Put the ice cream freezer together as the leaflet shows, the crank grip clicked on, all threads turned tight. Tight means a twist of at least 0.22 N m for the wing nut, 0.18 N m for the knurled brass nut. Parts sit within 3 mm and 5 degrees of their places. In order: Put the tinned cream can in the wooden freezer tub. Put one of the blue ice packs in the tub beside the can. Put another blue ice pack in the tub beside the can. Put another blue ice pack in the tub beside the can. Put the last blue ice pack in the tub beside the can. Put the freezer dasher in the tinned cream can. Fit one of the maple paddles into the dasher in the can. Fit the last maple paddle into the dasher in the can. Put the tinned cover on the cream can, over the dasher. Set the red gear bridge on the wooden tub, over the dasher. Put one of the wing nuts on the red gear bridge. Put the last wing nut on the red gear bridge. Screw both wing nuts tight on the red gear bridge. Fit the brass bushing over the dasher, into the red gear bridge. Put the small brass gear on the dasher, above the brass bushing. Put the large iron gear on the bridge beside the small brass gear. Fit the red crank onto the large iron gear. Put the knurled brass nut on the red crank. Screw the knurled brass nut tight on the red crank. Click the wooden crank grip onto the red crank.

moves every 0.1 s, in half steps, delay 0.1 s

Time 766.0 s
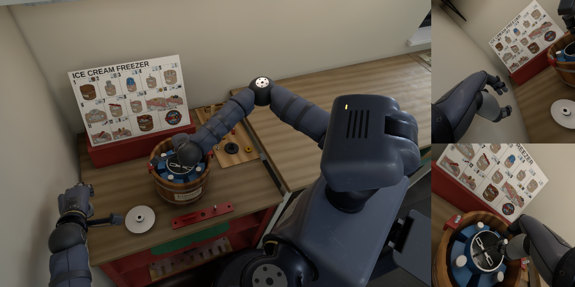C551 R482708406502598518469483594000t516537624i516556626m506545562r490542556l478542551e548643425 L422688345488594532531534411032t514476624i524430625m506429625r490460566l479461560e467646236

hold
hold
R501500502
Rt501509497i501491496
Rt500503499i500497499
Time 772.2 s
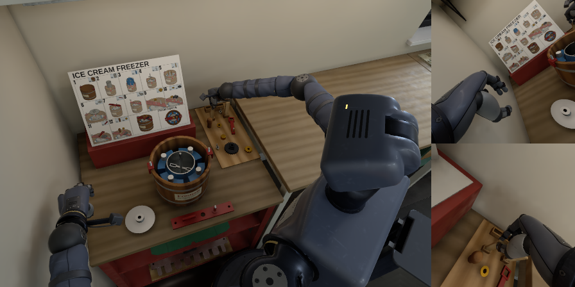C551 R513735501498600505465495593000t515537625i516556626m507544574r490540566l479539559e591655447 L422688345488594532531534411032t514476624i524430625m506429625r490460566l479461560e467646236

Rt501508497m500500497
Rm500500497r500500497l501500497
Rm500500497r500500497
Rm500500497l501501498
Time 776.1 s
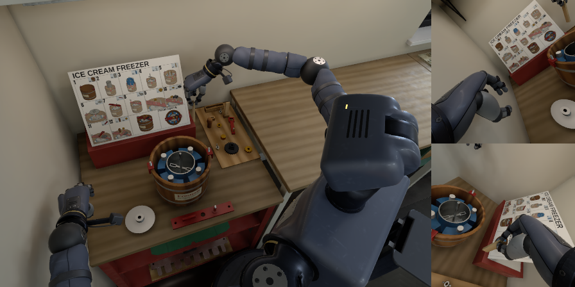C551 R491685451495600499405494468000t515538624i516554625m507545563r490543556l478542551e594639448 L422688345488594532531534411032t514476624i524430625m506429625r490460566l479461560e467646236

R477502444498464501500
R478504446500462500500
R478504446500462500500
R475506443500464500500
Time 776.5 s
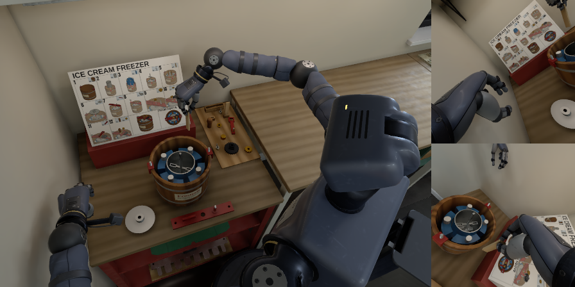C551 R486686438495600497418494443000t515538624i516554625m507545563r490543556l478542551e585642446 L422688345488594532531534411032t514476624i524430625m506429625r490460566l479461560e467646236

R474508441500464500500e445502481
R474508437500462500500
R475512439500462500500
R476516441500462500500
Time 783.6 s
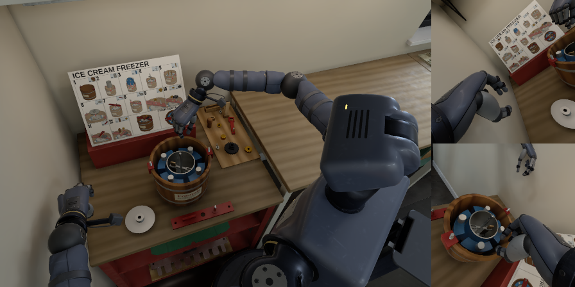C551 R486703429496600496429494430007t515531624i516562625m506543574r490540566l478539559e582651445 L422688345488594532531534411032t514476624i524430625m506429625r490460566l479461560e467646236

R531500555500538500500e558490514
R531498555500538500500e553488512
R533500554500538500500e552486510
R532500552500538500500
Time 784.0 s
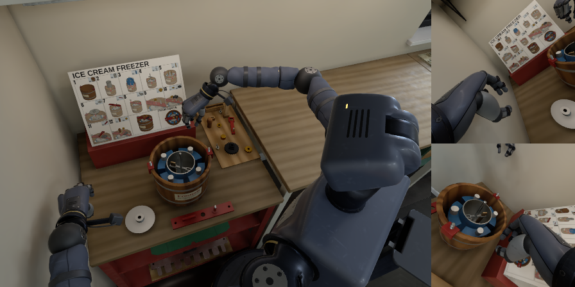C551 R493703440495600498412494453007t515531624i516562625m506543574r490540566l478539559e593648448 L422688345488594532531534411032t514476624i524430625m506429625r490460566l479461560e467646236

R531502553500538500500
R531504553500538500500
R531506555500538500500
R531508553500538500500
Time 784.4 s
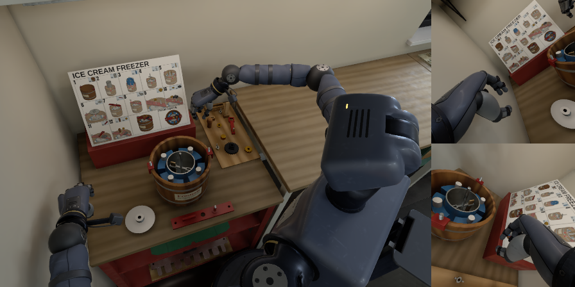C551 R500704452494600499402494480007t515531624i516562625m506543574r490540566l478539559e603646449 L422688345488594532531534411032t514476624i524430625m506429625r490460566l479461560e467646236

R531510553500538500500
R531512553500538500500e530486501
R531512553500538500500
R531514553500538500500
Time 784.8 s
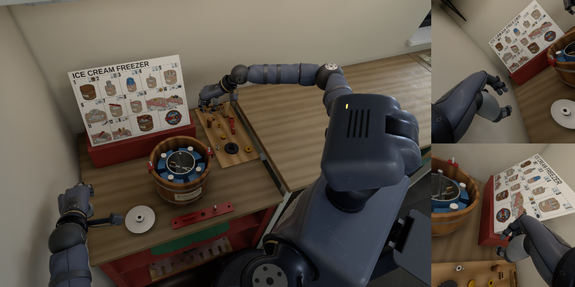C551 R506706464494600501401494509007t515531624i516562625m506543574r490540566l478539559e610644450 L422688345488594532531534411032t514476624i524430625m506429625r490460566l479461560e467646236

R530518551500538500500
R530520551500538500500
R531520553500538500500
R531518553500538500500
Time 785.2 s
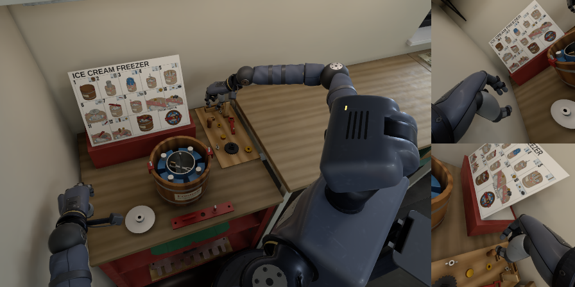C551 R513709475494600502407494536007t515531624i516562625m506543574r490540566l478539559e614644449 L422688345488594532531535411032t514476624i524430625m506429625r490460566l479461560e467646235

R530518551502538499500
R528518552502538499500
R528520552500538500500
R531520553500538500500e492502501
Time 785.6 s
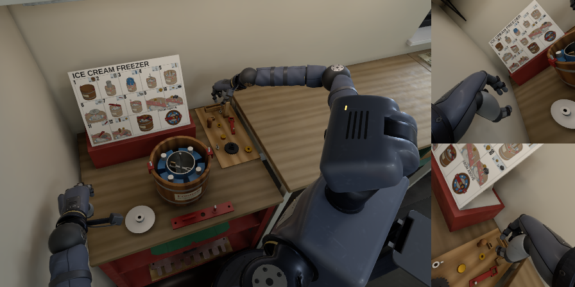C551 R520713486495600504421494561007t515531624i516562625m506543574r490540566l478539559e616645449 L422688345488594532531534411032t514476624i524430625m506429625r490460566l479461560e467646235

R530520551500538500500
R530520551500538500500
R530522551500538500500
R528516552500538500500
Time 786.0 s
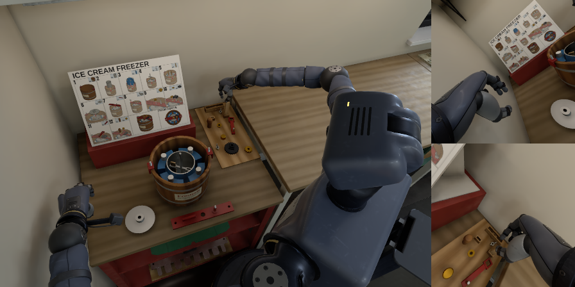C551 R527718499497600505444494583007t515531624i516562625m506543574r490540566l478539559e614647449 L422689345488594532531534411032t514476624i524430625m506429625r490460566l479461560e467645236

R524522545500534500500
R517528532500524500500
R510526518500514500500
hold
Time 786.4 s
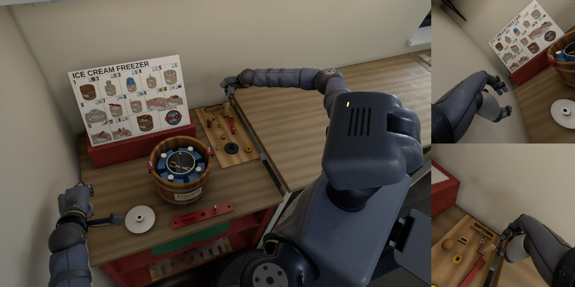C551 R532724508497600505463495593007t515531624i516562625m506543574r490540566l478539559e611650449 L422688345488594532531534411032t514476624i524430625m506429625r490460566l479461560e467645236

R500502500502500499500
hold
hold
R500522500499500498500
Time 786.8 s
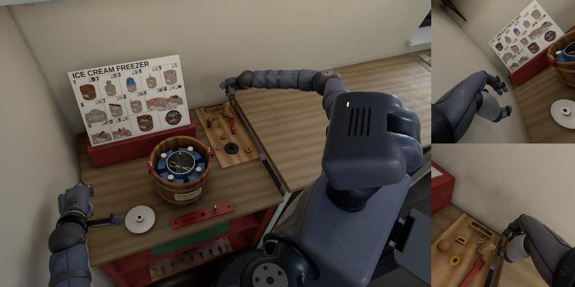C551 R532724508498600506464494593007t515531624i516562625m506543574r490540566l478539559e611650449 L422688345488594532531534411032t514476624i524430625m506429625r490460566l479461560e467645236

R497544499
R497550499
R500542500
R500524500
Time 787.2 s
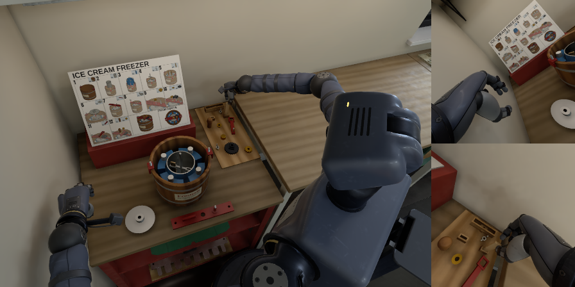C551 R532732508499600505464495593007t515531624i516562625m506543574r490540566l478539559e608654449 L422688345488594532531534411032t514476624i524430625m506429625r490460566l479461560e467645236

hold
hold
Rt500503500i500496500
R500500500t500504500i500495500
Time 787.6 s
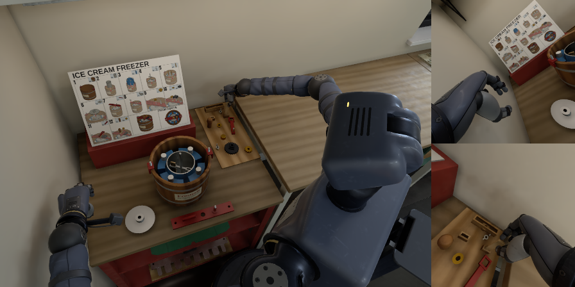C551 R532735508499600505464495593006t515532624i516562626m506543574r490540566l478539559e607655448 L422688345488594532531534411032t514476624i524430625m506429625r490460566l479461560e467645236

Ri500495500
Rt500504500i500495500
Rt500503500i501495500
Rt500503500i501494500
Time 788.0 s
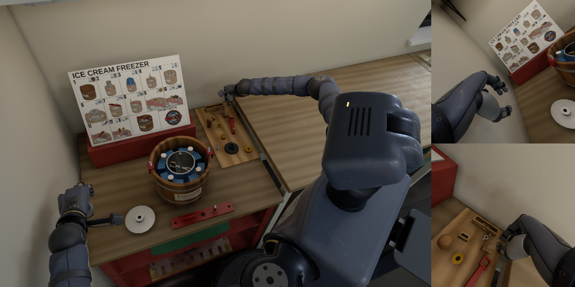C551 R532735508499600505464494593000t515536624i516556626m506543574r490540566l478539559e607655448 L422688345488594532531534411032t514476624i524430625m506429625r490460566l479461560e467645236

Rt500499500i500497500
Rt501504499i501495498m500500499r500500499l500500499
Rt501509497i501491496m500500497r500500497l501500497
Ri501493497
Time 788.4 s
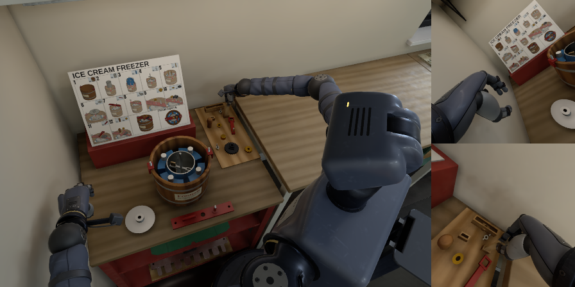C551 R531735508499600505464494593000t515535624i517552626m506543574r490540565l478539559e607655448 L422688345488594532531534411032t514476624i524430625m506429625r490460566l479461560e467645236

Rt501513497i501493498m500500497r500500497
Rt501512497m500500497r500500497l501500498
Rm500500497l500500498
Ri501492497m500500497r500500497l500500498
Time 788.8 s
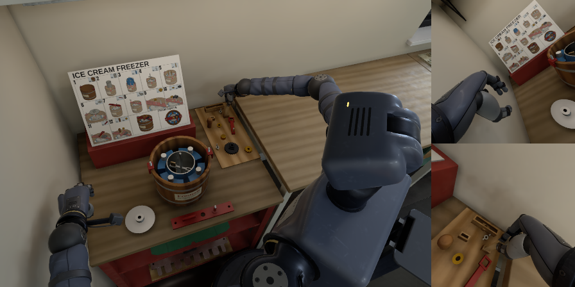C551 R532735508499600505464494593000t515537625i516553626m506543569r490540561l479540555e607655448 L422688345488594532531534411032t514476624i524430625m506429625r490460566l479461560e467645236

Rm500500497r500500497l500500498
hold
Ri502490497m500500497r500501498l500501498
hold
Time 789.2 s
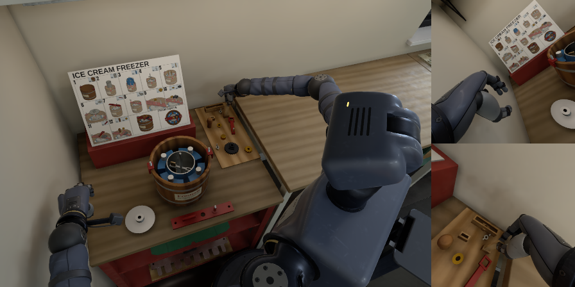C551 R532735508499600505464495593000t515537624i516554626m506544567r491540558l479540553e607655448 L422688345488594532531534411032t514476624i524430625m506429625r490460566l479461560e467645236

hold
Rm500501498r499501499l500501499
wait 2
Rt502510497m500501499r500501499l500501499
hold
R502502499
hold
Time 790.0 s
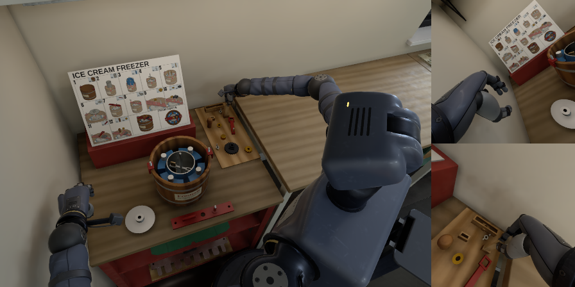C551 R532735508498600505464494593000t515537625i517553626m506545563r490542556l478542551e607655448 L422688345488594532531534411032t514476624i524430625m506429625r490460566l479461560e467645236

hold
R500502500
hold
R500500500
R500482500
R500462500
R499450498
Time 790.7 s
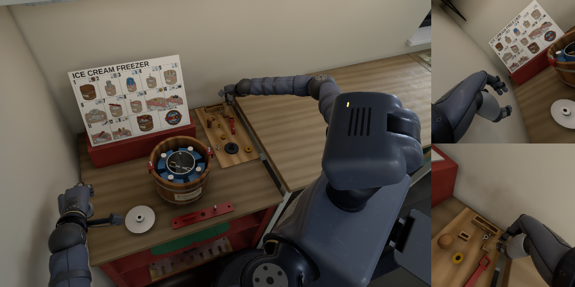C551 R532733508499600505464495593000t515537625i517553626m506545563r490542556l478542551e609654449 L422688345488594532531534411032t514476624i524430625m506429625r490460566l479461560e467645236

R497448491
R489446474500506500500e508472504
R480448454498510501500
R474444435498514501500
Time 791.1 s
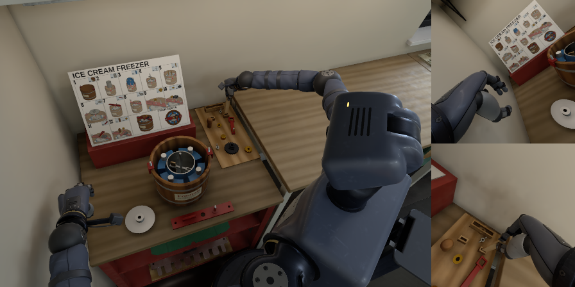C551 R531723505498600505466494594000t515537625i517553626m506545563r490542556l478542551e611650449 L422688345488594532531534411032t514476624i524430625m506429625r490460566l479461560e467645236

R470442424499516498500
R469440420499516498500
R467442420500516500500e471478501
R467442420500518500500e466476501
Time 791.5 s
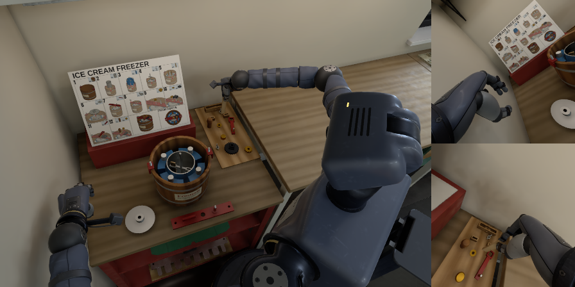C551 R525710490499600505476495597000t515537625i517553626m506545563r490542556l478542551e609646450 L422688345488594532531534411032t514476624i524430625m506429625r490460566l479461560e467645236

R467442420500518500500e462476500
R468444418497516499500e455480498
R466442419497516499500e447476494
R466448417499516498500
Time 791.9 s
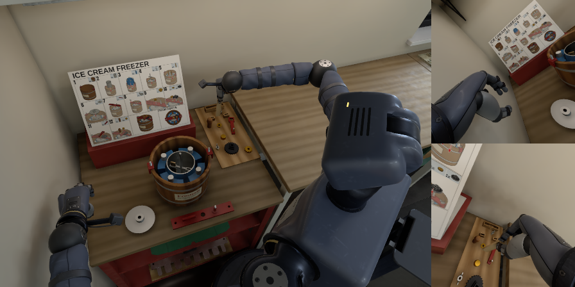C551 R518698473499600506489494599000t515537625i517553626m506545563r490542556l478542551e602641449 L422688345488594532531534411032t514476624i524430625m506429625r490460566l479461560e467645236

R466454412499516498500
R463462409500518500500
R462474407500518500500e423484479
R462484405497516499500e419470472
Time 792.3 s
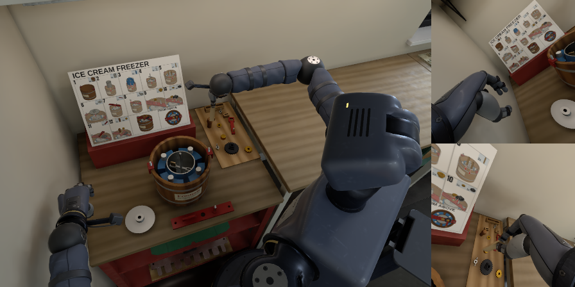C551 R510688454500600506502494600000t515537625i517553626m506545563r490542556l478542551e588637447 L422688345488594532531534411032t514476624i524430625m506429625r490460566l479461560e467645236

R464492405497516499500e416450463
R463496403500516500500e414442453
R463500403500518500500t503510497i501491497r500501500e416442444
R461502403500520500500e414446434
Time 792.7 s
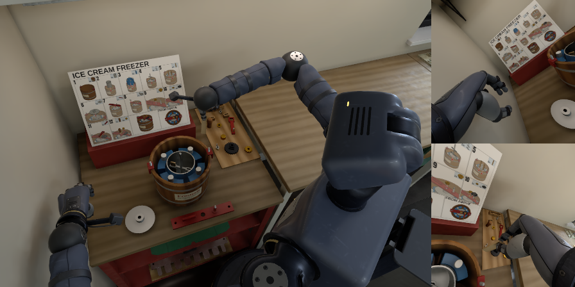C551 R502686434501600505514495599000t515537625i517553626m506545563r490542556l478542551e570628440 L422689345488594532531534411032t514476624i524430625m506429625r490460566l479461560e467645236

R462506405500520500500e418452426
R465516408498516501500e426482432
R467528416497514499500e433514440
R477538438497510499500
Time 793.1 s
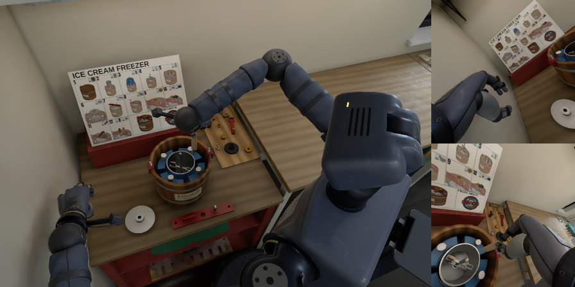C551 R494687413501600506527494596000t516537625i517552626m506545562r490543556l478542551e552619425 L422688345488594532531534411032t514476624i524430625m506429625r490460566l479461560e467645236

R486538465500506500500
R496524487
hold
hold
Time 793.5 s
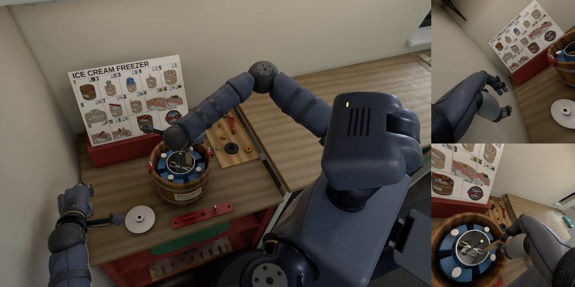C551 R490694404503600505533494594000t516537625i517552626m506545562r490543556l478542551e545625418 L422688345488594532531534411032t514476624i524430625m506429625r490460566l479461560e467645236

hold
hold
hold
R499516504496498501500
R501532508
